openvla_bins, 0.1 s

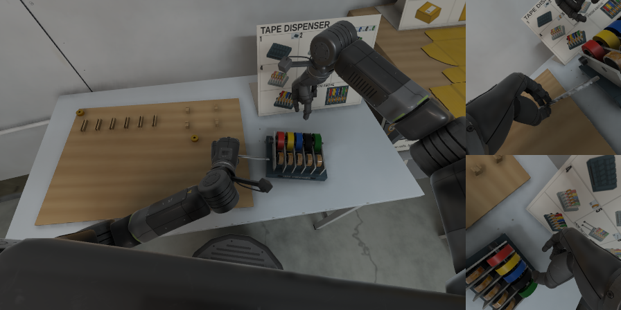R 212 -135 638, 16 81 57, -18 -54 82, 29, tips 15 17 124, 15 78 126, 6 44 74, -10 40 66, -21 39 59. L -1 -1 646, 3 12 99, -7 99 -12, 5, tips 15 -35 124, 25 -55 126, 6 -56 125, -10 -43 56, -22 -41 51. Base. Head 7 58. Camera 622, -1 -50 -87

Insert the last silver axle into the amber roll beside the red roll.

128 128 128 128 128 128 77 128 128 128 128 128 128 128 128 128 128 128 128 128 128 128 129 128 128 128 130 125 0 128 128 128 128 128 128 128 128 128 128 128 128 128 128 128 128 128 128 128 128
